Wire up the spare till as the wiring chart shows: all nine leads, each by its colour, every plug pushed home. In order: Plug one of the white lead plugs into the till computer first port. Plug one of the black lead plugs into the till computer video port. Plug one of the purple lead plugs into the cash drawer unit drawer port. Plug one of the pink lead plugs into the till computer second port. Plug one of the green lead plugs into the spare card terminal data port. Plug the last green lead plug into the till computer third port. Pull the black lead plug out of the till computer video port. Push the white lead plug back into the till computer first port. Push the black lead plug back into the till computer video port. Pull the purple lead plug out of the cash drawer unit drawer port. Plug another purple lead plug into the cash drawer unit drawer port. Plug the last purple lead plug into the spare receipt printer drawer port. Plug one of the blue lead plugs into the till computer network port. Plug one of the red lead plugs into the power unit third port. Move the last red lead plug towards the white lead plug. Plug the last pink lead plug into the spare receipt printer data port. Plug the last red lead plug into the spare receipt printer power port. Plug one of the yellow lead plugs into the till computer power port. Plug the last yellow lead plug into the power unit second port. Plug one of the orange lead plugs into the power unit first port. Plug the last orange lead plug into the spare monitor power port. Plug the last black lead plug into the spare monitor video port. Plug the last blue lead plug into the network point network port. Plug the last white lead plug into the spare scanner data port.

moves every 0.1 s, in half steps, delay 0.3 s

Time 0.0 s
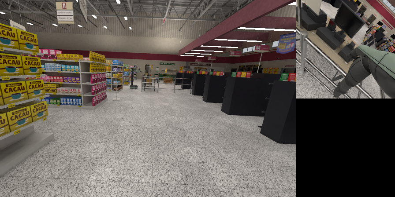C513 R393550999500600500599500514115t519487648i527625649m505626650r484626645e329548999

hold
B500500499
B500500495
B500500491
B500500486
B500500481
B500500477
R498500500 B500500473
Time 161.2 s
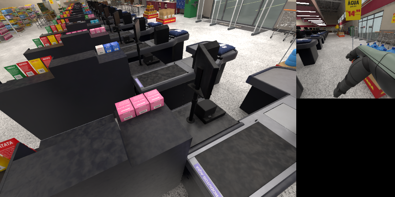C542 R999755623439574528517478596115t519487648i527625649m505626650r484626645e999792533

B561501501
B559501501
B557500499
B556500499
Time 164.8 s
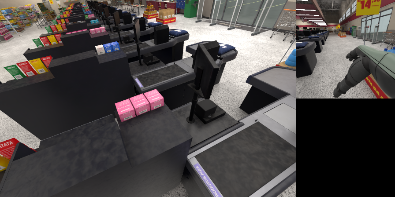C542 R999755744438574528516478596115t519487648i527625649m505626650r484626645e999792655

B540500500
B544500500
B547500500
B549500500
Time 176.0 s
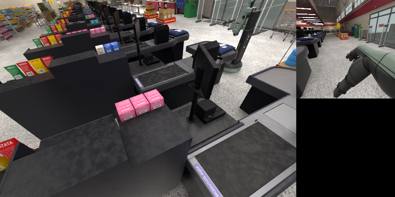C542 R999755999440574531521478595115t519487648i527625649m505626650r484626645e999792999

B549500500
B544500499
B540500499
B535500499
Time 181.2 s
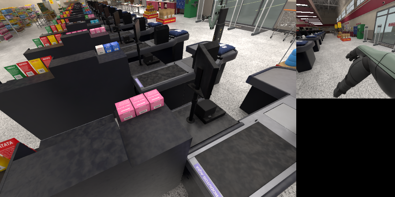C542 R923755999440574531522478595115t519487648i527625649m505626650r484626645e973792999

B566500501
B565500501
B564500501
B563500500
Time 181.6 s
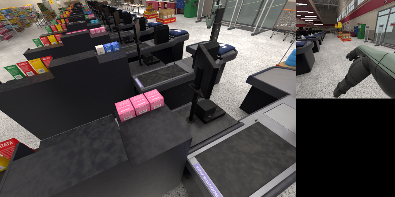C542 R911755999440574531521478595115t519487648i527625649m505626650r484626645e962792999

B562500500
B561500501
B560500501
B558500500
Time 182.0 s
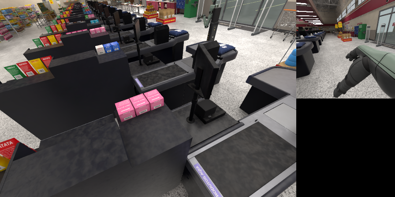C542 R899755999440574531521478595115t519487648i527625649m505626650r484626645e950792999

B556500500
B554500501
B553500501
B551500500
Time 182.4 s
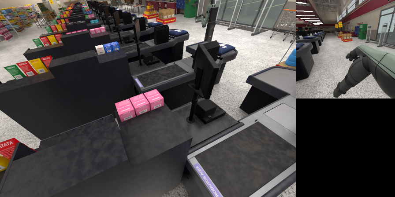C542 R888755999440574531521478595115t519487648i527625649m505626650r484626645e939792999

B549500500
B546500501
B544500501
B542500500
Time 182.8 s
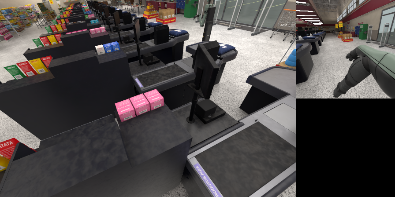C542 R878755999440574531521478595115t519487648i527625649m505626650r484626645e930792999

B539500500
B537500500
B534500500
B531500500
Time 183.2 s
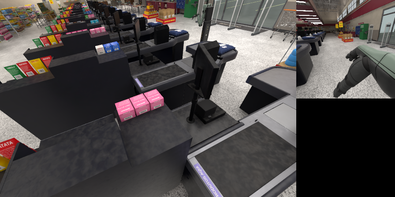C542 R870755999440574531521478595115t519487648i527625649m505626650r484626645e922792999

B528500500
B526500500
B523500501
B520500501
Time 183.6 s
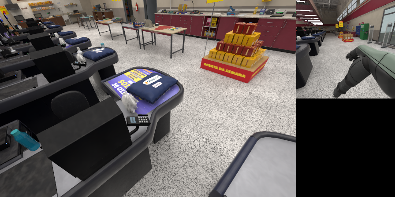C540 R999668000434574514496478597115t519487648i527625649m505626650r484626645e999706000

B516500500
B513500500
B511500500
B508500500
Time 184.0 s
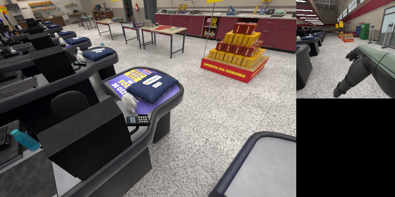C540 R999668000434574514496478597115t519487648i527625649m505626650r484626645e999706000

B504500500
hold
B502500500
B505500500
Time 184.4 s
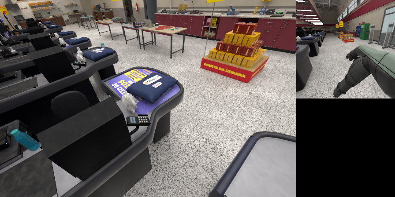C540 R999668000434574514496478597115t519487648i527625649m505626650r484626645e999706000

B508500499
B511500499
B514500500
B517500500
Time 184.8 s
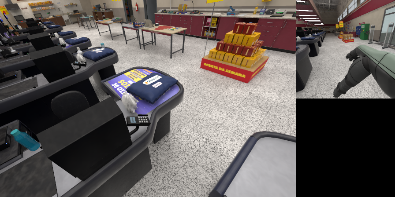C540 R999668000434574514496477597115t519487648i527625649m505626650r484626645e999706000

B520500500
B523500500
B526500500
B529500500
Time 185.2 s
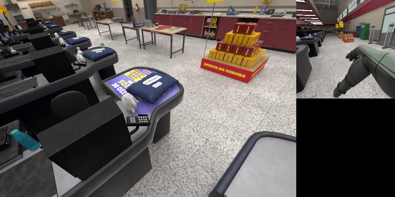C540 R999668000434574514496478597115t519487648i527625649m505626650r484626645e999706000

B532500500
B534500500
B537500500
B539500499
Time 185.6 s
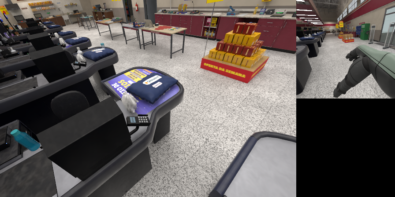C540 R999668000434574514496478597115t519487648i527625649m505626650r484626645e999706000

B541500499
B544500500
B547500500
B549500499
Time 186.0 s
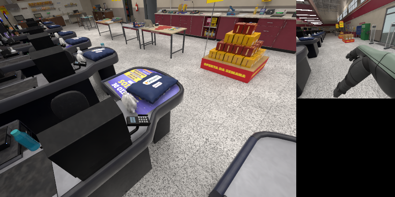C540 R999668000434574514496478597115t519487648i527625649m505626650r484626645e999706000

B551500499
B552500500
B554500500
B556500499
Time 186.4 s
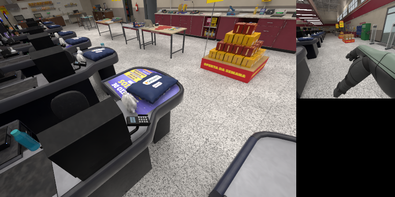C540 R999668000434574514496478597115t519487648i527625649m505626650r484626645e999706000

B558500499
B560500499
B561500500
B562500500
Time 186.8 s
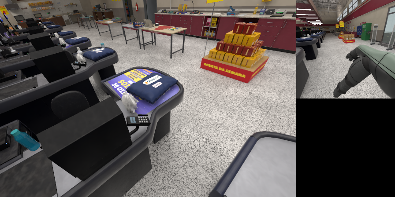C540 R999668000434574514496478597115t519487648i527625649m505626650r484626645e999706000

B563500499
B564500499
B565500499
B565500499
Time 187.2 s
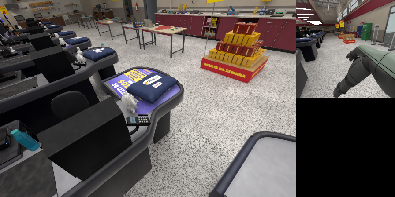C540 R999668000434574514496478597115t519487648i527625649m505626650r484626645e999706000

B566500499
B566500500
B567500500
B567500499
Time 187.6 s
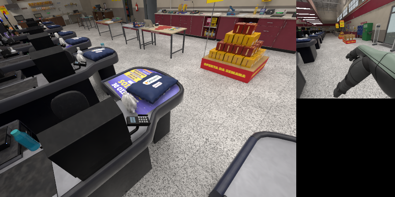C540 R999668000434574515497478597115t519487648i527625649m505626650r484626645e999706000

B567500499
B567500499
B567500500
B566500500
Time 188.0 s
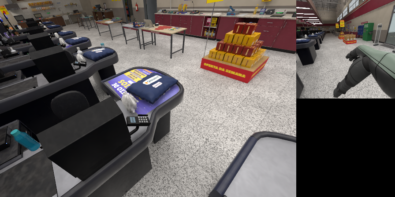C540 R999668000434574515497478597115t519487648i527625649m505626650r484626645e999706000

B565500499
B565500499
B564500499
B563500499
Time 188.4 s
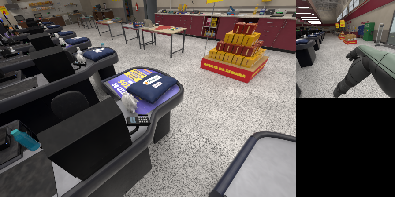C540 R999668000434574515497478597115t519487648i527625649m505626650r484626645e999706000

B562500499
B561500500
B559500500
B558500500
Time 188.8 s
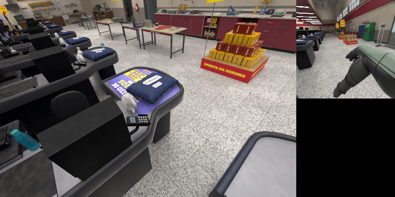C540 R999668000434574515497478597115t519487648i527625649m505626650r484626645e999706000

B556500499
B554500499
B553500499
B551500500
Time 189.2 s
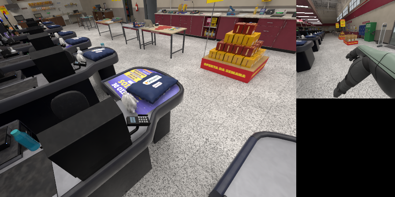C540 R999668000434574515497478597115t519487648i527625649m505626650r484626645e999706000

B549500500
B546500500
B544500499
B542500499
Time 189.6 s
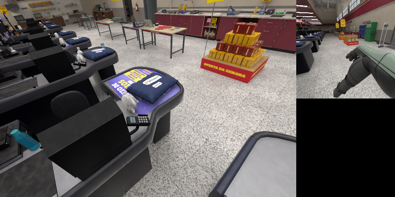C540 R999668000434574515497478597115t519487648i527625649m505626650r484626645e999706000

B539500500
B537500500
B534500500
B531500499
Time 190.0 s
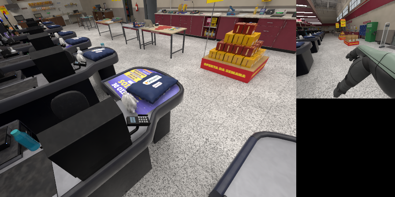C540 R999668000434574515497478597115t519487648i527625649m505626650r484626645e999706000

B529500499
B526500500
B523500500
B520500500
